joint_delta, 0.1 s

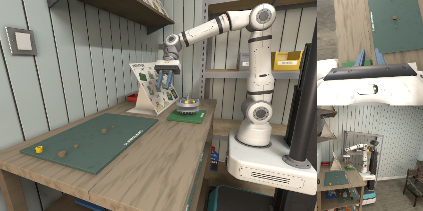R joints -11 0 110 37 65 90, 461 199 1006, 5 56 -82, 100 -6 2, 30. Torso joints 306. Base. Camera 199 888 1117, 37 -89 -26, -93 -38 -2

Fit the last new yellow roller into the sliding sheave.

R450554467535430534500 B500500500
